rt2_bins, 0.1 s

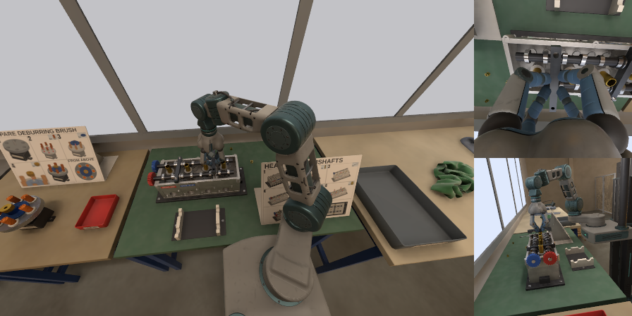R 494 211 201, 0 0 -100, 67 75 0, 19, tips 0 -16 156, 24 0 156, 0 22 155, -18 0 154. Base. Head -6 49. Camera 18 155 743, 66 -7 -75, -10 -99 0

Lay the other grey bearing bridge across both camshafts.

0 128 128 128 128 128 128 248 128 127 128 128 128 128 128 129 128 128 128 128 128 128 128 128 128
